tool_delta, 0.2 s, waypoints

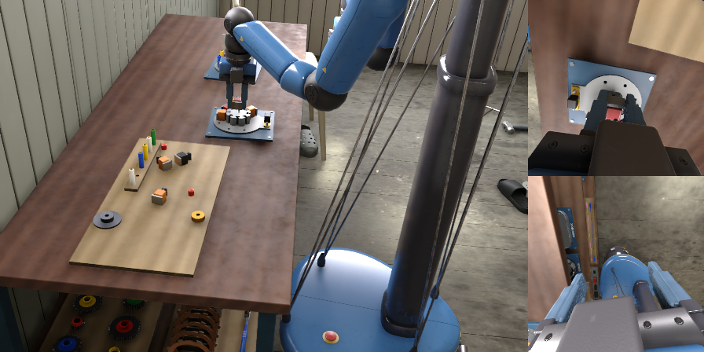R 304 676 1757, 0 100 0, 99 0 12, 94. L -37 682 1383, 0 100 0, -100 0 5, 27. Base. Camera 783, 3 55 83, 100 -5 0

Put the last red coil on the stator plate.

R500500500 L501499519500500499473 B500500500
